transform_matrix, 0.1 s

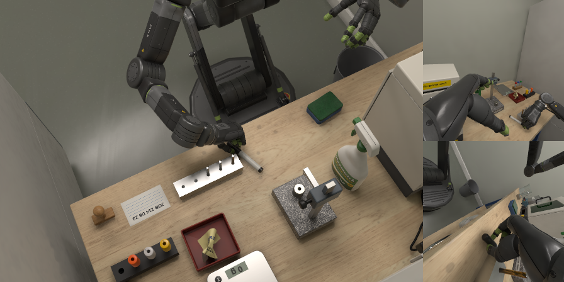R 462 -289 16, 37 16 -91, -31 95 4, 4, tips 15 34 124, 16 61 125, 7 44 68, -10 40 60, -21 39 55. L 422 14 354, 9 -78 -62, -91 20 -38, 96, tips 15 12 123, 21 -106 124, 4 -106 125, -13 -107 122, -28 -104 102. Camera 955 -555 1284, -39 15 -91, 44 90 -4
right matrix: -0.875 -0.308 0.374 0.462 -0.267 0.951 0.159 -0.289 -0.405 0.039 -0.914 0.016; gripper: 0.004; thumb: 0.015 0.034 0.124; index: 0.016 0.061 0.125; middle: 0.007 0.044 0.068; ring: -0.010 0.040 0.060; little: -0.021 0.039 0.055
left matrix: -0.416 -0.905 0.085 0.422 -0.592 0.198 -0.782 0.014 0.691 -0.375 -0.618 0.354; gripper: 0.096; thumb: 0.015 0.012 0.123; index: 0.021 -0.106 0.124; middle: 0.004 -0.106 0.125; ring: -0.013 -0.107 0.122; little: -0.028 -0.104 0.102

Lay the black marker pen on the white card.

right matrix: -0.875 -0.308 0.374 0.462 -0.267 0.951 0.159 -0.289 -0.404 0.040 -0.914 0.019; gripper: 0.000; thumb: 0.017 0.049 0.118; index: 0.018 0.046 0.120; middle: 0.007 0.044 0.066; ring: -0.010 0.041 0.058; little: -0.021 0.040 0.053
left matrix: -0.417 -0.905 0.086 0.422 -0.591 0.198 -0.782 0.014 0.691 -0.377 -0.617 0.354
